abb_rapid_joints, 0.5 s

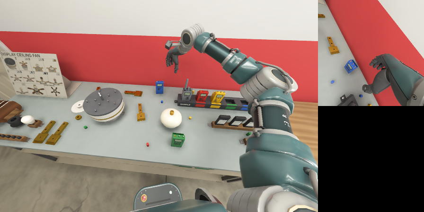R joints 89 42 -76 75 76 -67 16, 699 -187 1033, 0 0 -100, 96 29 0, 66, tips 15 6 125, 21 87 126, 4 88 125, -13 88 121, -27 86 110. Torso joints 661. Base. Head -9 50. Camera 130 -17 1378, 63 -10 -77, -16 -99 0
MoveAbsJ [89.1,42.2,-76.2,75.0,75.8,-66.8,16.1], vmax, fine, tool0;
g_MoveTo 66.0;
Set_thumb [14.7,6.4,124.5];
Set_index [21.2,87.3,125.8];
Set_middle [4.2,87.7,125.4];
Set_ring [-12.9,88.2,121.3];
Set_little [-26.6,86.2,110.0];
Set_torso [661.1];
Set_base [0.0,0.0,0.0];
Set_head [-9.2,50.1];

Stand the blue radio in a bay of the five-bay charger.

MoveAbsJ [84.7,27.2,-81.9,66.2,56.6,-66.5,47.9], vmax, fine, tool0;
g_MoveTo 66.3;
Set_thumb [14.9,6.1,124.5];
Set_index [20.9,86.9,125.8];
Set_middle [4.2,87.8,125.3];
Set_ring [-12.9,88.0,121.3];
Set_little [-28.0,90.0,108.8];
